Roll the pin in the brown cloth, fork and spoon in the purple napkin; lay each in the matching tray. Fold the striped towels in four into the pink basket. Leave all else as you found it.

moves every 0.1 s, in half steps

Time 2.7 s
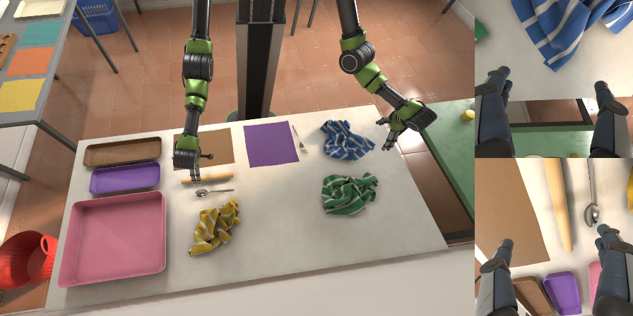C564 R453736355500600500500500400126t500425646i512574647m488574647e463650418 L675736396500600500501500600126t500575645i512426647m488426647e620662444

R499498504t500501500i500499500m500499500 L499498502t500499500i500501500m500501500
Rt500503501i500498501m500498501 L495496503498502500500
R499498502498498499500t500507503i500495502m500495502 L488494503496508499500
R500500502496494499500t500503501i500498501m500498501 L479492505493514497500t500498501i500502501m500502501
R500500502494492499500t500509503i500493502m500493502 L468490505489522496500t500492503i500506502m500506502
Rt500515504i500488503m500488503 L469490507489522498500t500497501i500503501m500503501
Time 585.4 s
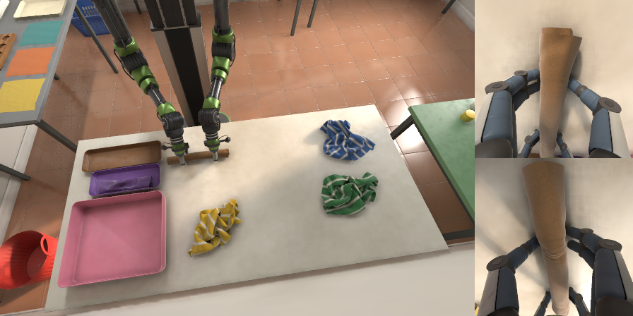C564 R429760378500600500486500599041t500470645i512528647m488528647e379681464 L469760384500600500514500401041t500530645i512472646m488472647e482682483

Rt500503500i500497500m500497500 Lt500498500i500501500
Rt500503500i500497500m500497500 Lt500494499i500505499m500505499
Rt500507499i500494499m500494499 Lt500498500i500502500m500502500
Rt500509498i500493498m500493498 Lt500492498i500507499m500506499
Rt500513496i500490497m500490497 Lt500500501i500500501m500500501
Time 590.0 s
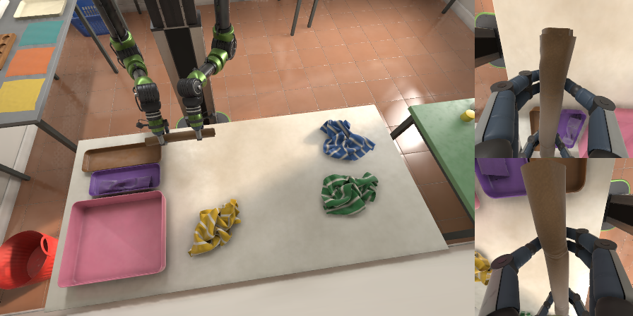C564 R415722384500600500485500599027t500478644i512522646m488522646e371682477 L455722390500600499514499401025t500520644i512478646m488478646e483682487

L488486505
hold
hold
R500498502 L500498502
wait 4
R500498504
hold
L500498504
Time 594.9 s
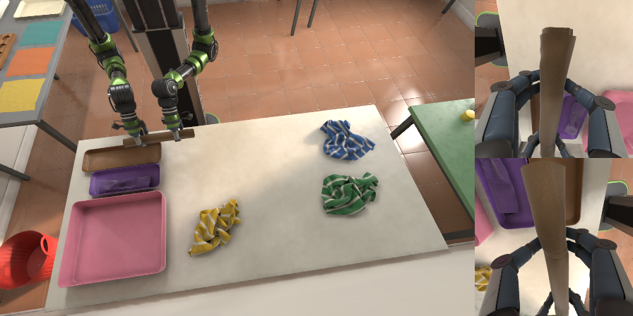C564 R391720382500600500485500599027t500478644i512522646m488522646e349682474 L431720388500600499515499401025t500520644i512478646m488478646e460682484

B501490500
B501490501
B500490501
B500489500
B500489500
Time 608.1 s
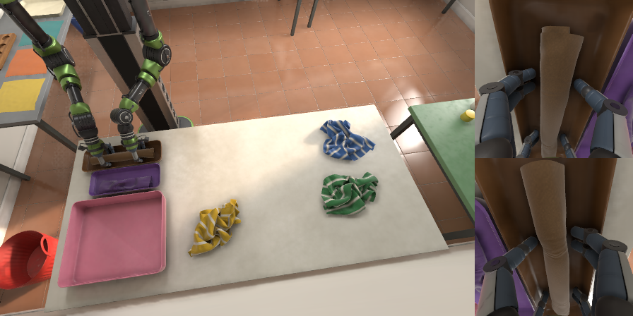C564 R332759378500600500486500599053t500465645i512534646m488535646e290681469 L371759385500600500514500401060t500540645i512464646m488463646e404682478

R500498502i500501500m500501500 Lt500490499i500508499m500508499
Rt500501500i500499500m500499500 Lt500483497i500513498m500513498
Rt500497500i500502500m500502500 Lt500484497i500512498m500513498
R500498502 L500498502t500493499i500505500m500505500
Rm500502500 L500496500t500506501i500494501m500495501
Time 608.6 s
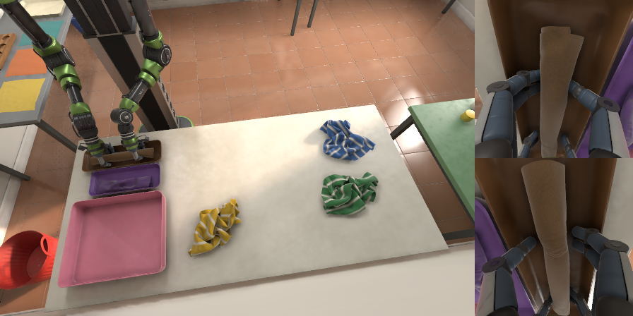C564 R332759378500600500486500599057t500463645i512536646m488536646e290681469 L371759385500600500514500401032t500524643i512476645m488475645e404682478

Rt500499500 Lt500514503i500488502m500488502
R500498502 Lt500513502i500488501
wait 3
Rt500498500i500502500m500502500 Lt500502500i500498500m500497500
R500498502
L500498502
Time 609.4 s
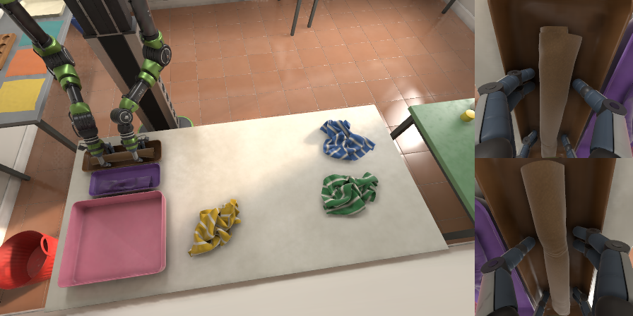C564 R332759378500600500486500599060t500461645i512538646m488538646e290681469 L371759385500600500514500401060t500539645i512462646m488462647e404682478

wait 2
R500498502
L500498504
R498498506 L500498506
R499498508 L499500508
R499498512 L499500512
R499500514 L497500514
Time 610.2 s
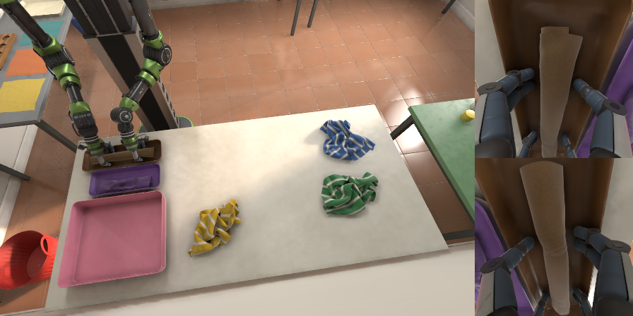C564 R332759379500600500486500599061t500460645i512538646m488538646e289681470 L371759386500600500514500401060t500539645i512462646m488462647e405682478

R497500518 L497498518
R496500520 L498498520
R496500522 L498500522
R496500522i500502501 L498500522
R496498524 L498500524
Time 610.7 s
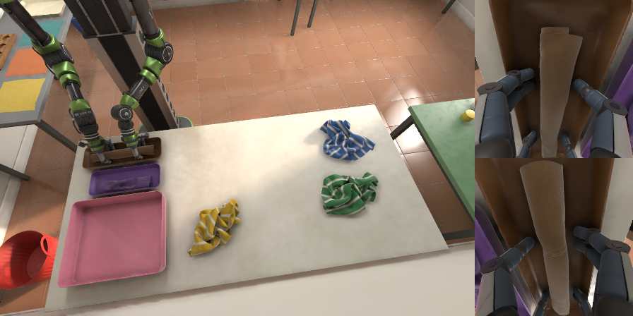C564 R331759383500600500486500599061t500460645i512538647m488538646e288681473 L371759390500600500514500401060t500539645i512462646m488462647e406682481

R496498524 L498498524
R498500520 L498500522m500498500
R499500516 L497500516
L499500510
hold
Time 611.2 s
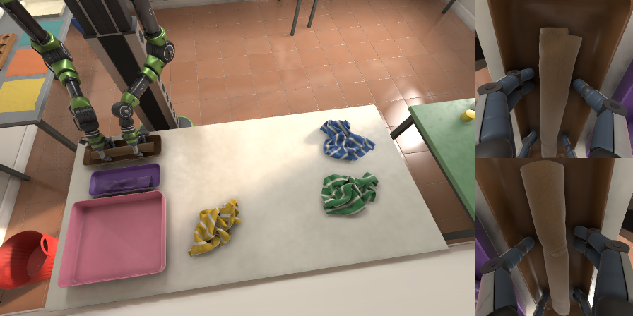C564 R331759386500600500485500599061t500460645i512539647m488538646e286680475 L370759393500600500514500401061t500539645i512462646m488461647e407681484

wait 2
Ri500500499 Lm500500499
R500496500 L500496500m500501500
R500492498 L500492498
R502486494 L500484494
R502478494 L500474494
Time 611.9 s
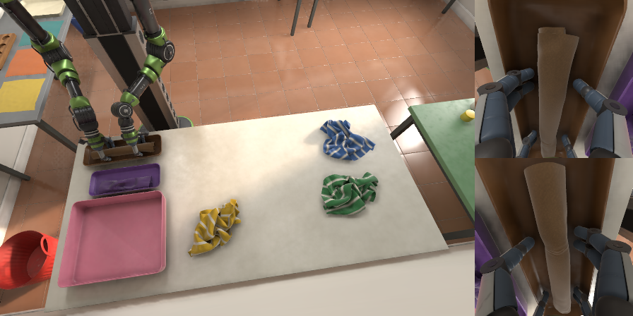C564 R331757386500600500486500599061t500460645i512539646m488538646e286680475 L370757392500600500514500401061t500539645i512462646m488461647e407681484

R502470496 L500466496
R500464498 L502462498
R500460500i500499500 L502460498
R500458500 L502458500
R500456500 L500456500
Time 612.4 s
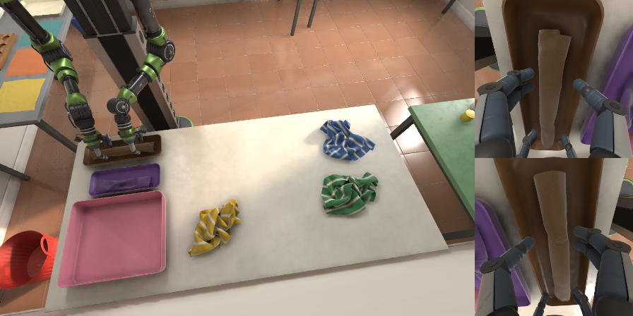C564 R331750385500600500486500599061t500460645i512539646m488538646e285680476 L370749391500600500514500401061t500539645i512462646m488461647e408681484

R500456500 L500456500
R500460500 L500460500
R500468502 L500470502
R500476502 L500480502
L500488502
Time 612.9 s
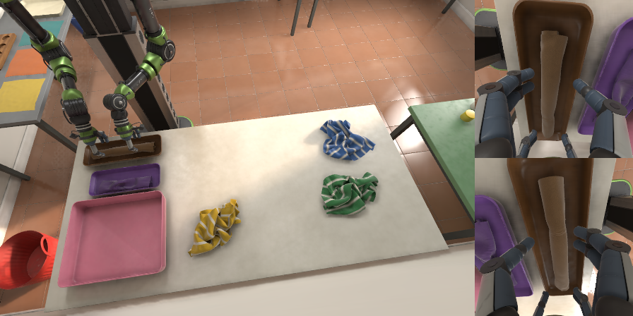C564 R331743385500600500486500599061t500460645i512538646m488538646e285680477 L370743391500600500514500401061t500539645i512462646m488461647e408681485

hold
hold
hold
R506498494 L510498495
R509496483t500501500m500499500 L521496488
R517494467t500504500i500497500m500497500 L538494475498498500500
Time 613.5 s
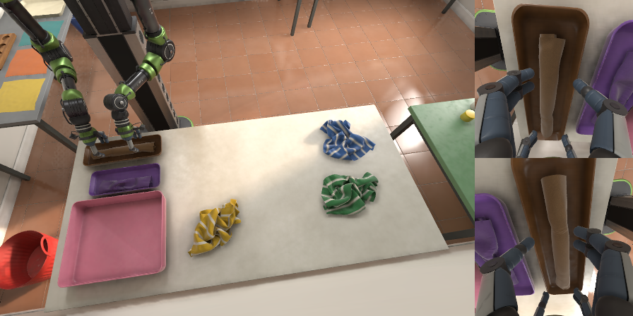C564 R332742383500600500486500599061t500461645i512538646m488538646e286680476 L372742390500600500514500401061t500539645i512462646m488461647e408681485

R522492454t500502500i500498500m500498500 L551492466
R530492445t500504500i500496500m500497500 L563492457498496498500
R532492441t500501500i500498500 L568494452500496498500
R533494439t500504500i500497500m500497500 L570494448500496498500
R533496437t500502500 L568496447500496500500
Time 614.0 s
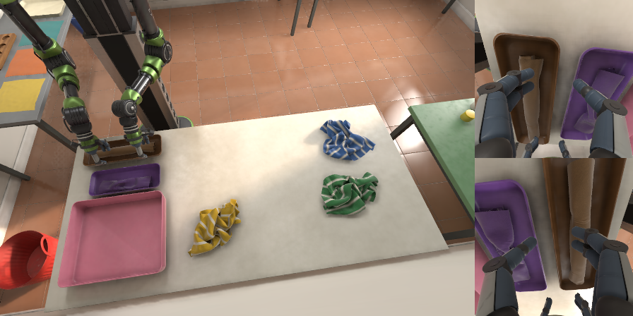C564 R338741371500600500486500599053t500465645i512535646m488535646e292681465 L386741380500600500517500401061t500539645i512462646m488461647e405682482

R533496437t500505500i500497500m500497500 L566496447500494500500
R535498437t500503500i500497500m500497500 L564498447498494500500
R535500439498500500500t500503500 L564498445498494498500
R535504439496500500500t500507498i500494499m500494499 L562502443498494498500t500502500i500498500m500498500
R535508439494500500500t500501500i500499500m500499500 L562506441500492498500
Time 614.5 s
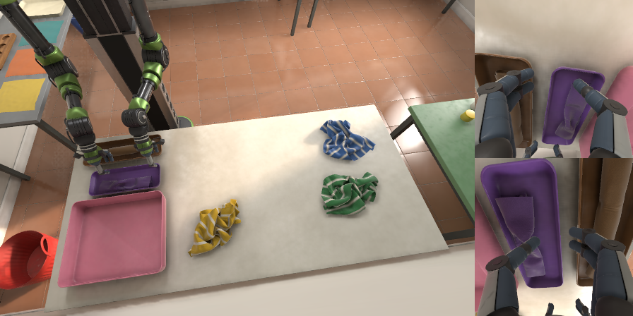C564 R344741359500600500486500599045t500469645i512531646m488531646e300681452 L398741369500600500520500402061t500540645i512462646m488461647e403682473

R535514439490500499500t500504500i500497500m500497500 L560510441500490500500t500504500i500496500m500497500
R535518439488500499500t500501501i500498501m500498501 L556512441500490500500
R534520443488500497500t500504500i500496500m500496500 L552514444500490500500t500503500i500497500m500497500
R526518454490500497500t500504500i500496500m500496500 L540512453498492500500
R520514468492500499500i500495500m500495500 L531510465498494498500
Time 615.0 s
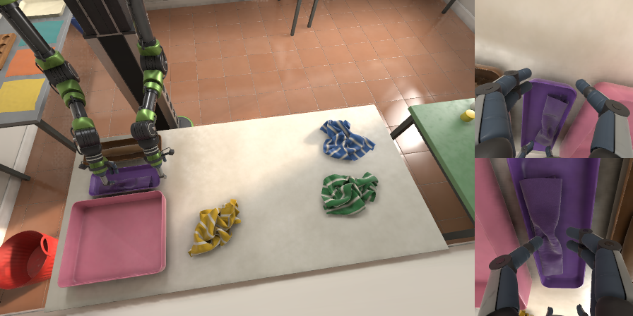C564 R352746345501600492486508599034t500475645i512526646m488526646e306679441 L410744356500600500527500404069t500544645i512458646m488458647e404680460

R511508483494500498500i500498500m500498500 L517506481
Rt500507498i500494499m500494499
Rt500501500i500499500m500499500
Rt500505499i500495499m500495499
Rt500497502i500501501m500501501
Rt500497501
